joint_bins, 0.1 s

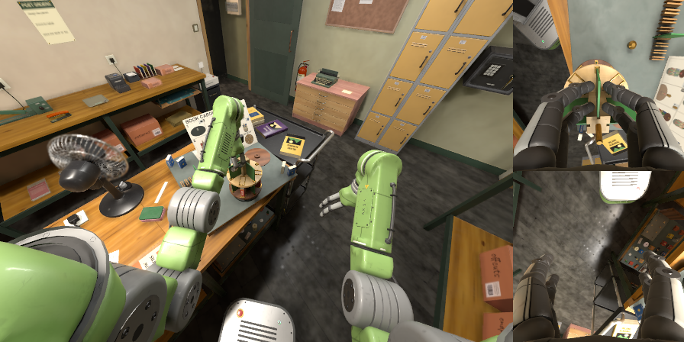R joints 7 -25 96 46 110 160 12, 469 -248 215, 0 0 -100, 0 100 0, 126, tips 18 -74 147, 18 74 147, -18 74 147, -18 -74 147. L joints -2 15 82 19 117 149 -12, 590 193 272, 4 3 -100, 66 75 5, 12, tips 19 14 147, 18 -14 146, -18 -13 146, -18 13 147. Torso joints 847. Base. Head 10 48. Camera 112 13 792, 66 12 -75, 17 -98 0

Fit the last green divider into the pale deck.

128 128 128 128 128 128 128 255 128 128 128 128 128 128 128 128 128 128 128 128 128 129 129 126 127 129 127 25 128 128 128 128 128 128 128 128 128 128 128 128 128 128 128 128 128 128
